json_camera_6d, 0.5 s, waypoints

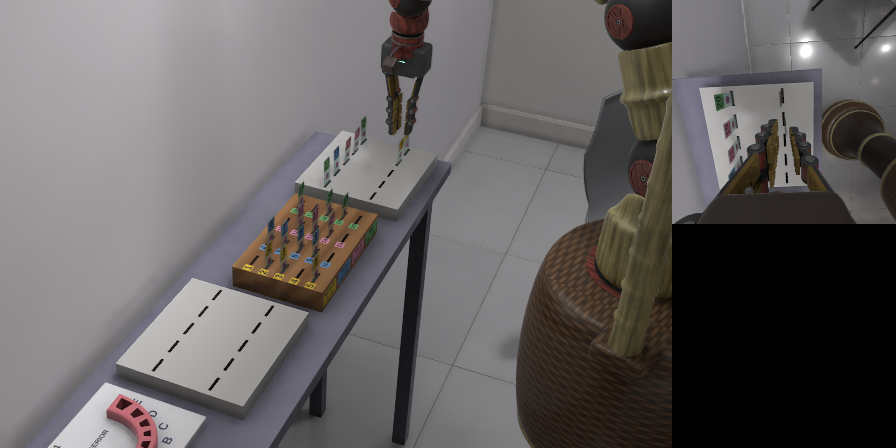R 135 -206 1989, -2 82 57, 91 25 -33, 16. Base. Camera 1083, 3 -82 -57
{"arm": {"position": [0.135, -0.206, 1.989], "rotation": [0.413, -0.511, 0.753, 0.910, 0.252, -0.328], "gripper": 0.016}, "base": [0.000, 0.000, 0.000]}

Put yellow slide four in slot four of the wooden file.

{"arm": {"position": [0.133, -0.185, 2.004], "rotation": [0.413, -0.511, 0.754, 0.910, 0.252, -0.329], "gripper": 0.016}, "base": [0.001, 0.000, 0.000]}
